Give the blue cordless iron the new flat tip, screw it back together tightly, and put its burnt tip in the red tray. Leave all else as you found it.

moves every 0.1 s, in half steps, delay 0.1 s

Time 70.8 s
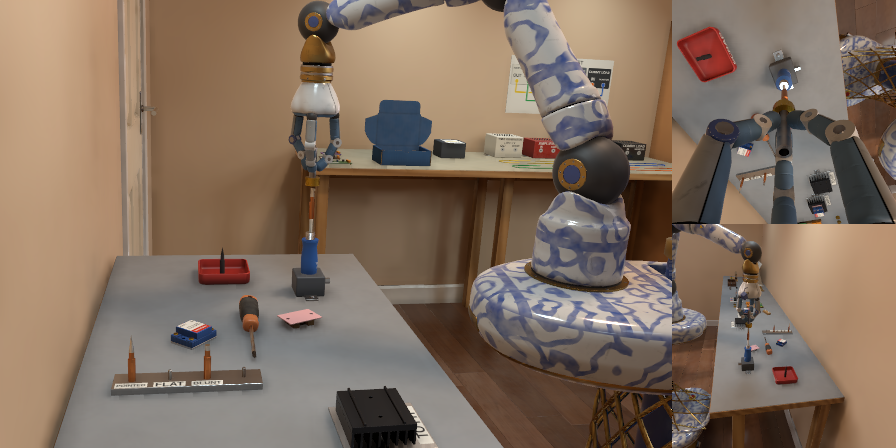C514 R492551567500600500580500440008t500488646i510506646m489506646e568469546

hold
R501506502502500499500
R503514501
R503520501502500499500
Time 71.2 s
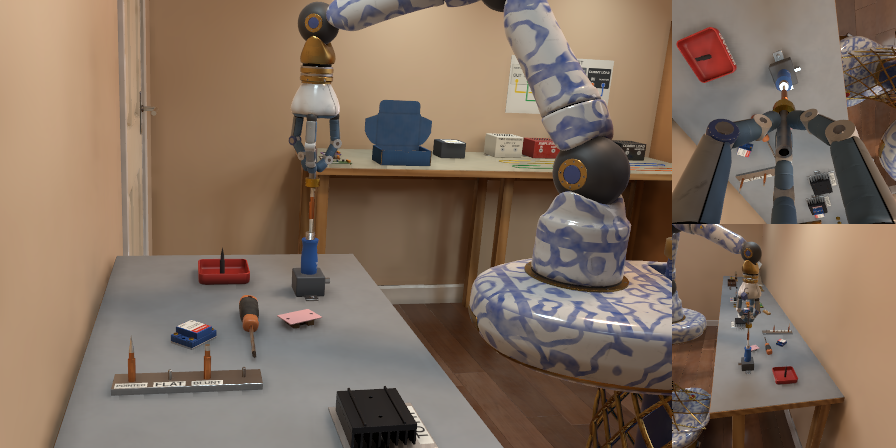C514 R492552567500600501580500440008t500488646i510506646m489506646e568469546

R503524501
R500528500e499506511
R500528500
R500524500
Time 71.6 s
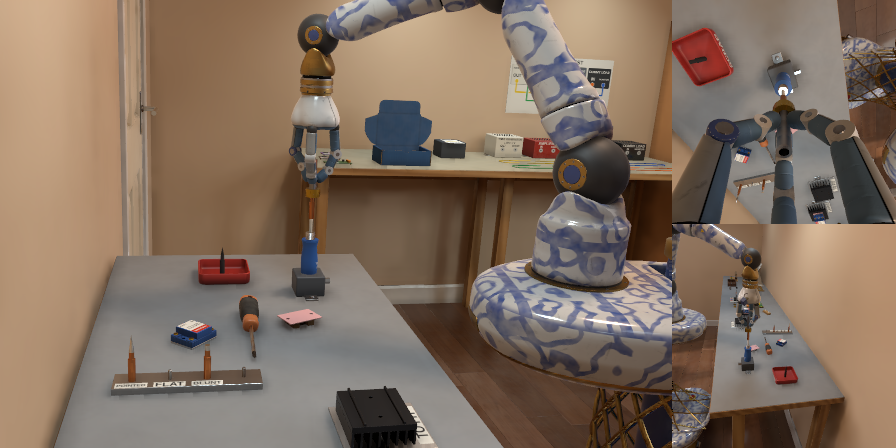C514 R492558567501600501580500440008t500488646i510506646m489506646e567471548

R500520500
R499514498
R501510496
R501508497
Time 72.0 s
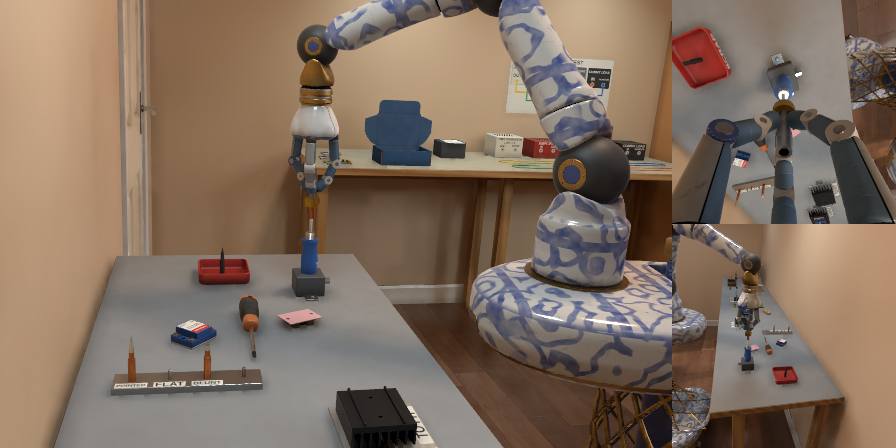C514 R492561567501600501580500440008t500488646i510506646m489506646e566471549

R500508500t500506497i492495496m507496497
hold
hold
hold
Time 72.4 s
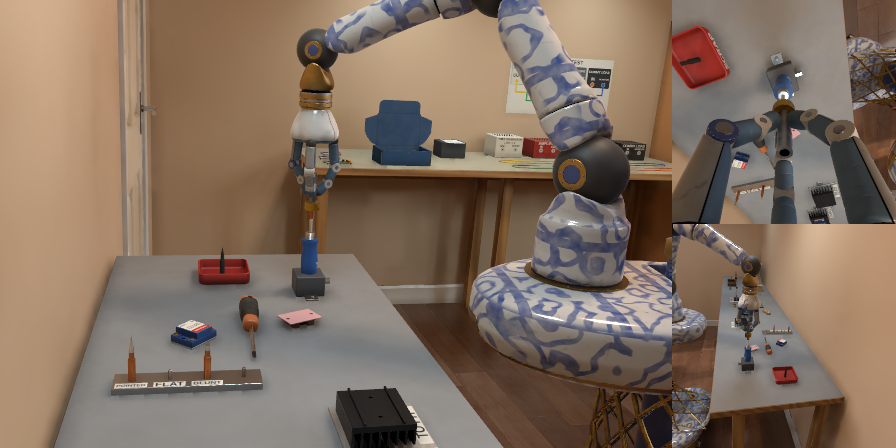C514 R492563567501600501580500440008t500488646i511506647m489506647e566471549

hold
hold
R500510500
R500520500497500499500
R500526500
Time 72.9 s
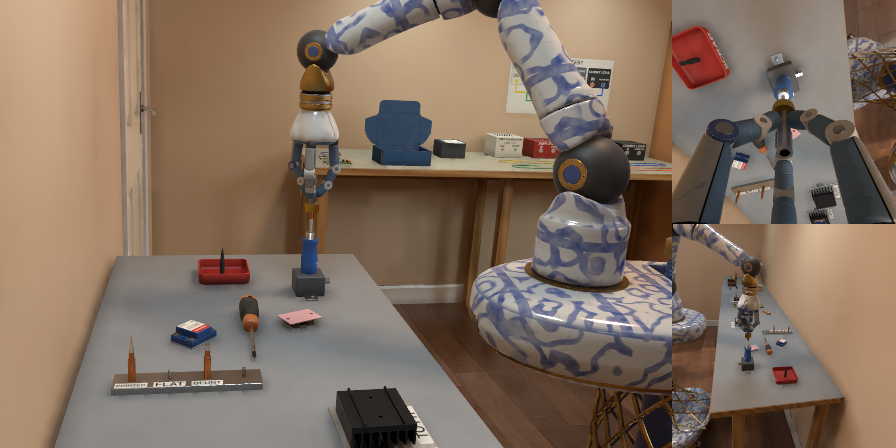C514 R492565567501600501580500440008t500488646i511506647m489506647e565472550

R500526500
R502522499
R500516500
R501508502
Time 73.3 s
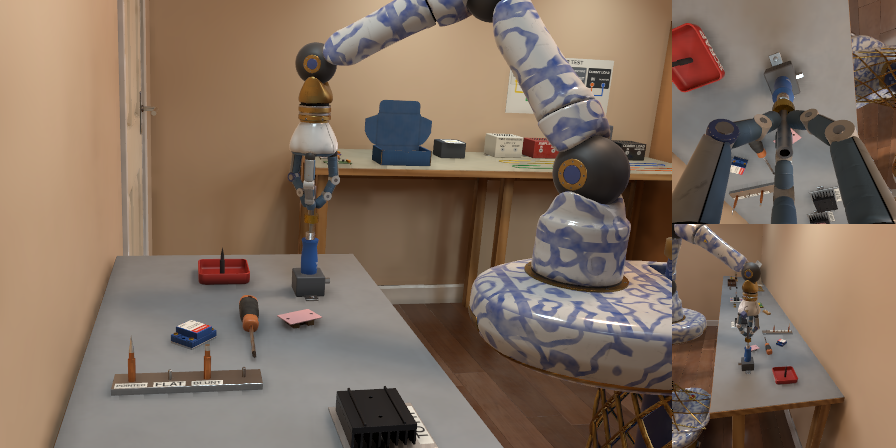C514 R492569567501600500580499440008t500488646i511506647m489506647e564474551

R500506500
R502504499
R500504500
hold
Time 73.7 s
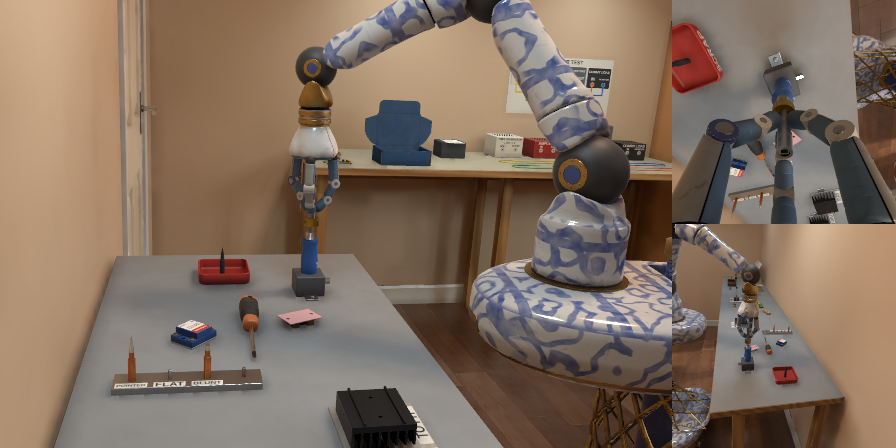C514 R492570567501600500580499440008t500488646i510506647m489506647e563474551

hold
Rm508495495
hold
R500500500
